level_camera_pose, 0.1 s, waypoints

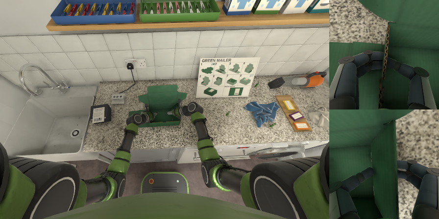R 81 872 470, -11 91 40, 99 8 10, 40, tips 0 -29 130, 12 28 131, -12 28 131. L -114 882 479, -5 77 64, 100 0 7, 0, tips 0 7 128, 12 -8 130, -12 -8 130. Base. Head 0 60. Camera 895, 0 87 50, 100 0 0
R520718368489591540599508510040t500500500i500500500m500500500 L471721370495577564600500507000t500500500i500500500m500500500 B500500500 E500500

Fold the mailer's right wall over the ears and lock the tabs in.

R521719367495591541600503507035t500501500i500495500m500495500 L471722370495576564600501506001t500494496i500505497m500505498 E497500
